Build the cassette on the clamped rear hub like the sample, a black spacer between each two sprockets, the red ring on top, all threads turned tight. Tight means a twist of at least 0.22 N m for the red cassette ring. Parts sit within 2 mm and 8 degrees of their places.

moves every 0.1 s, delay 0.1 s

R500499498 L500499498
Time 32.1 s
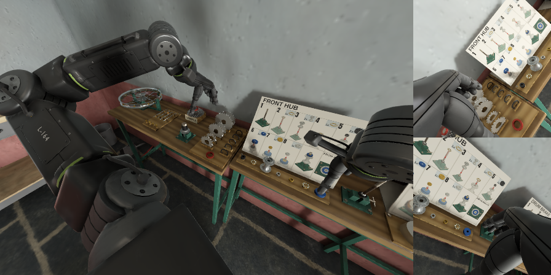C541 R572573296500600500577500564081t513490603i518589604m503590605r489590602l476588586e587503217 L498556352500600500423500436081t513510603i518411604m503410605r489410602l476412586e411534316 E550541

R500497498 L500496498
R500490498e500491501 L500490498e500491500
R500481499e500482501 L500481498e500482500
R500472499e500475501 L500472498e501475501
R499468498e500472500 L500468498e501473502
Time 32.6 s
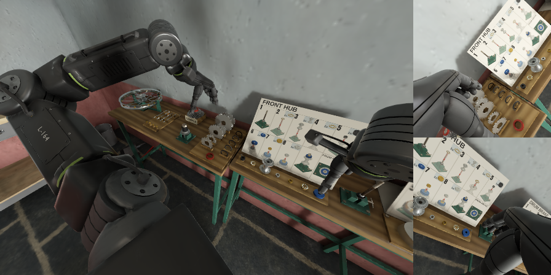C541 R572572296500600500577500564081t513490603i518589604m503590605r489590602l476588586e587504216 L498556352500600500423499436081t513510603i518411604m503410605r489410602l476412586e411535316 E550541

R500468498e500471500 L500467498e501472502
R500469498e500471500 L500469499e501471501
R500471499e500472501 L500471499e500472500
R500476499e500474502 L499476499e499473499
R500484498e500480503 L499483498e499479498
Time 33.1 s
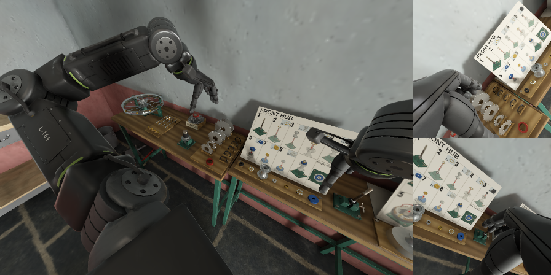C541 R572571296500600500577500564081t513490603i518589604m503590605r489590602l476588586e587504216 L498555352500600500423499436081t513510603i518411604m503410605r489410602l476412586e411535317 E550541

hold
L500497498
hold
hold
B500501500
B501505502
